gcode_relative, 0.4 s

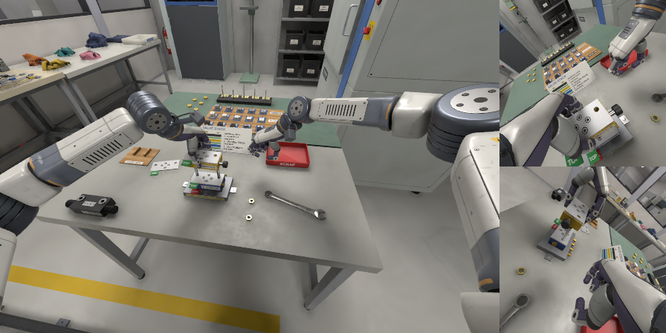R 645 -76 93, -1 0 -100, 36 93 0, 16, tips 17 25 107, 17 69 108, 6 44 74, -10 40 66, -22 39 60. L 594 127 145, -11 -15 -98, -96 27 7, 50, tips 16 -16 124, 21 -81 125, 4 -81 125, -12 -79 122, -28 -77 109. Base. Head -2 43. Camera 133 -3 532, 73 -3 -68, -4 -100 0

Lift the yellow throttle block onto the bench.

T1 G91 G1 X0.0 Y0.0 Z0.0 A0.0 B0.0 C0.0 S16.4
T2 G91 G1 X0.5 Y0.1 Z20.0 A0.0 B0.0 C0.0 S35.6
T2 M100 (thumb) 0.0 0.9 0.0
